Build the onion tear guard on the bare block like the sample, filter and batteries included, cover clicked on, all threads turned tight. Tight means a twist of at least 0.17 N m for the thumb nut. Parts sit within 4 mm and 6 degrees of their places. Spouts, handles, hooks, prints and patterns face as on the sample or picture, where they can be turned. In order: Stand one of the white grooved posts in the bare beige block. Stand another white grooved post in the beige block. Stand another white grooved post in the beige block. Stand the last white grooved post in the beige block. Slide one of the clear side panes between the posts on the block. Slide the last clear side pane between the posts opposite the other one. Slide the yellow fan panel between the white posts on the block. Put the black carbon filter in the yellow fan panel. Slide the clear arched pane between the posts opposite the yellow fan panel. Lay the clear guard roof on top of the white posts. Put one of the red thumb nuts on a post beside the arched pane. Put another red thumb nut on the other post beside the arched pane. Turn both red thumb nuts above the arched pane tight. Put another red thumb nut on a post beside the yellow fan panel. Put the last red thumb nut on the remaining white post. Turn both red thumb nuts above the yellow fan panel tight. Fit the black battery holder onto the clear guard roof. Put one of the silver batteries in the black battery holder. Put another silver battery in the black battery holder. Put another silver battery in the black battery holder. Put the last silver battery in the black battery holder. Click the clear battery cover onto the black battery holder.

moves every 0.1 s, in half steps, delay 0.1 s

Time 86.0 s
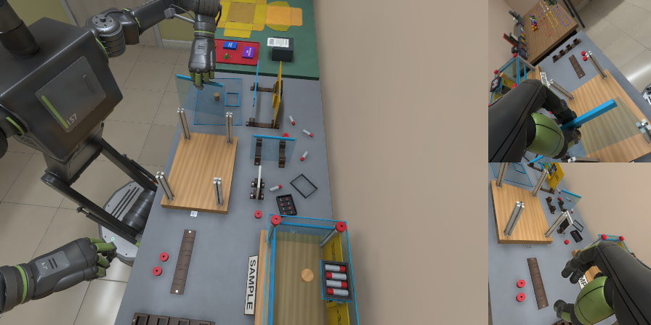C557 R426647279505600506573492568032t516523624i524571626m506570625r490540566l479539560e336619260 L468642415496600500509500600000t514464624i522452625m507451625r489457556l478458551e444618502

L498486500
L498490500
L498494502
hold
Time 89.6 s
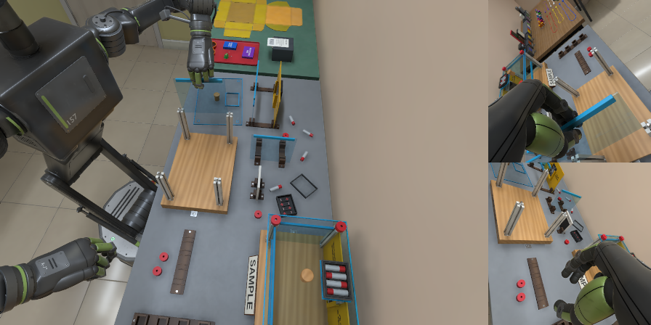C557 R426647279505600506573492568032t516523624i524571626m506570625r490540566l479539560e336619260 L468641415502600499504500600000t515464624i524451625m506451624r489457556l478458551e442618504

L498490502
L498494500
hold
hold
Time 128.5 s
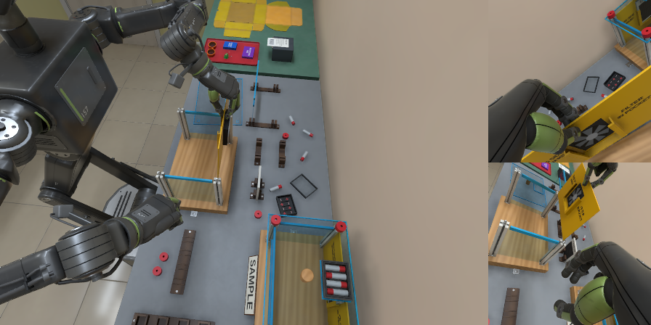C557 R457648302503600507550492586032t516523624i524571626m506570625r490540566l479539560e376619257 L490639382499600499401500513000t516461624i524447625m509449625r490457556l478458551e461607461

L498502502
hold
hold
hold
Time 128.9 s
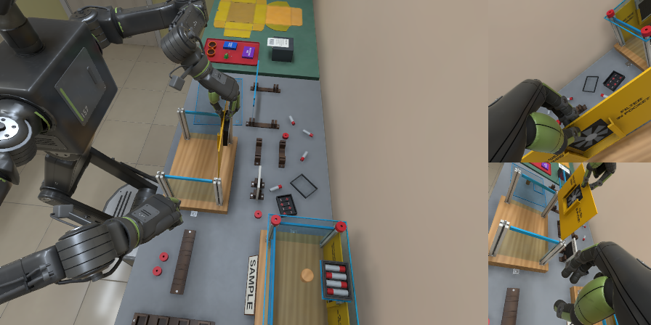C557 R457648302503600507550492586032t516523624i524571626m506570625r490540566l479539560e376619257 L490640382499600499401500513000t516461624i525447626m509449625r490457556l478458551e461608461

L497494504
L497490504
L498486502
L498484502
L498486502
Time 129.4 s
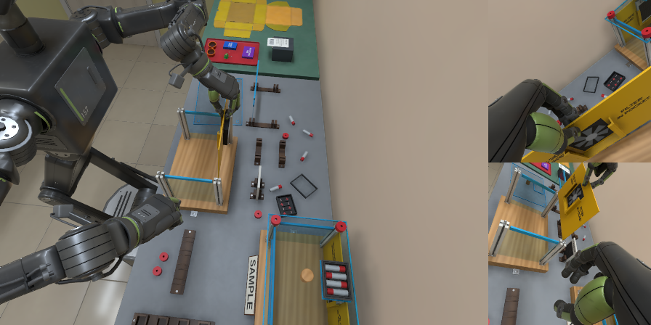C557 R457648302503600507550492586032t516523624i524571626m506570625r490540566l479539560e376619257 L490639382499600499401500513000t516461624i524447625m509449625r490457556l478458551e461607461

L497488504
hold
hold
hold
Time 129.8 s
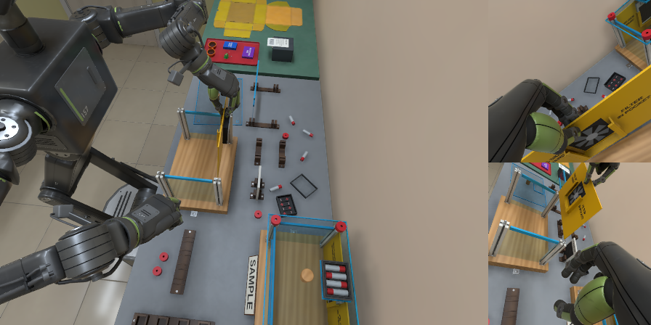C557 R457648302503600507550492586032t516523624i524571626m506570625r490540566l479539560e376619257 L490637382499600499401500513000t516461624i524447625m509449625r490457556l478458551e461606461

L500498502
L500498502500502500500
L498498502498502500500
L497498504498502500500
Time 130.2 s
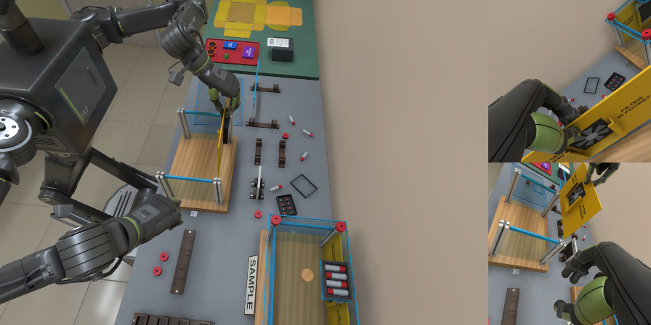C557 R457648302503600507550492586032t516523624i524571626m506570625r490540566l479539560e376619257 L490637382499600499401499514000t516461624i524447625m509449625r490457556l478458551e461606461

L499498504498502500500
L499498504498504500500t501480491
hold
hold
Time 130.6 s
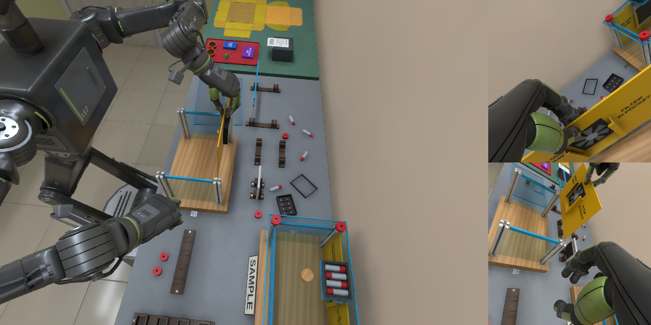C557 R457648302503600507550492586032t516523624i524571626m506570625r490540566l479539560e376619257 L490637382499600498401500515000t516461624i524447625m509449625r490457556l478458551e461607462

L498498502
hold
hold
hold
hold
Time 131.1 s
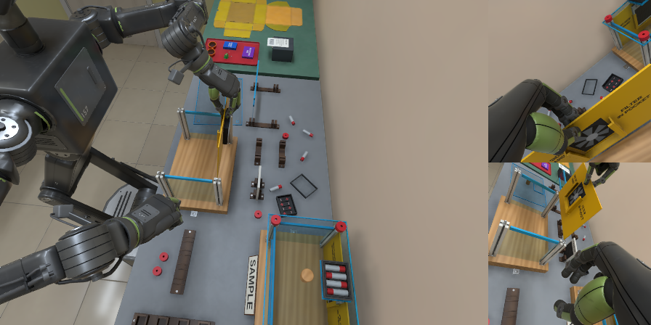C557 R457648302503600507550492586032t516523624i524571626m506570625r490540566l479539560e376619257 L490638382499600498401500516000t516461624i525447625m509449625r490457556l478458551e461607462

hold
L497498504500500498500
L497498504500502498500
hold
L498498502498502498500
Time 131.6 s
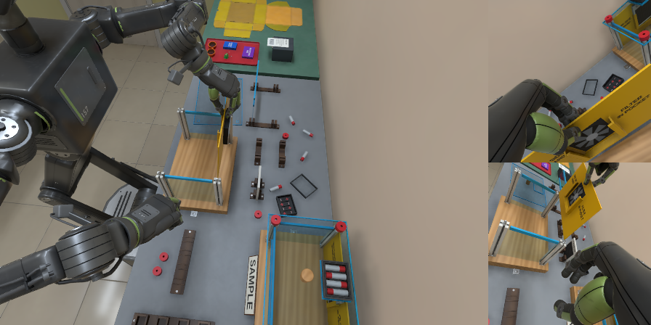C557 R457648302503600507550492586032t516523624i524571626m506570625r490540566l479539560e376619257 L490638382500600498401501516000t516461624i525447625m509449625r490457556l478458551e461607462

hold
hold
hold
L498498502
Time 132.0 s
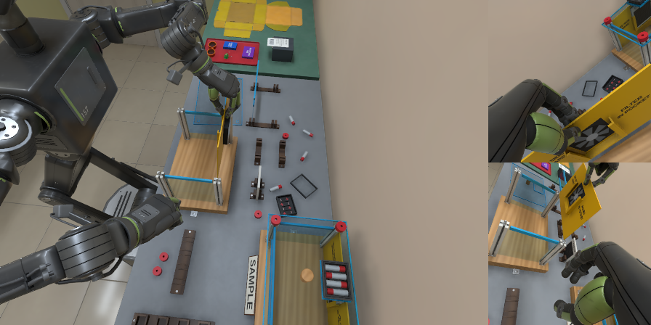C557 R457648302503600507550492586032t516523624i524571626m506570625r490540566l479539560e376619257 L490638382501600498402502517000t516461624i525447625m509449625r490457556l478458551e461607463

hold
L496500501
L496502501
L497506504
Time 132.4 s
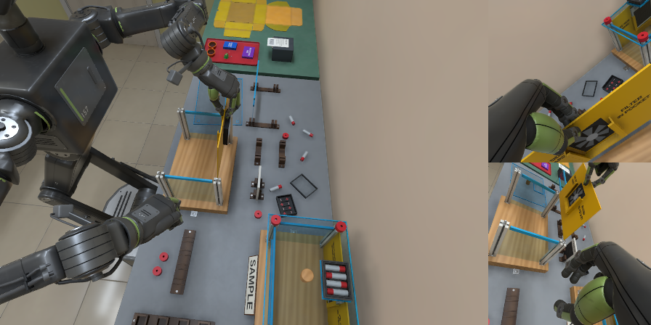C557 R457648302503600507550492586032t516523624i524571626m506570625r490540566l479539560e376619257 L490638382501600498402502517000t516461624i525447625m509449625r490457556l478458551e461607463

L497508504
L497506504
L498502502
hold
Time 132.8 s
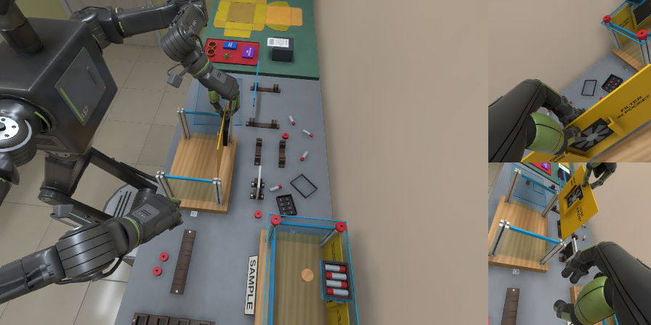C557 R457648302503600507550492586032t516523624i524571626m506570625r490540566l479539560e376619257 L490640382501600498402502517000t516461624i525447626m509449625r490457556l478458551e461609463

L498498502
hold
hold
L495518503
L493540503500500498500e501518508
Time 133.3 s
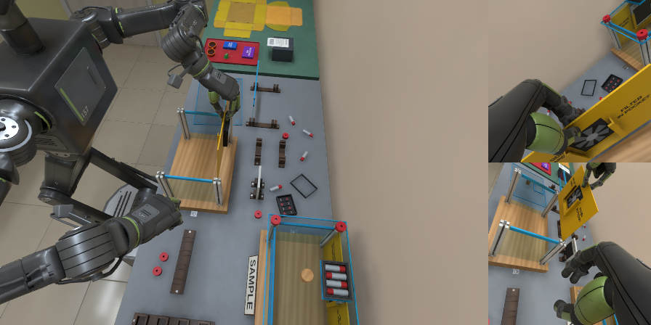C557 R457648302503600507550492586032t516523624i524571626m506570625r490540566l479539560e376619257 L490640382501600498402502517000t516461624i525447625m509449625r490457556l478458551e461609463

L493556503499500496500e500528510
L495562505499500496500e499530506
Re502506500 L493568505
L491570505500500498500
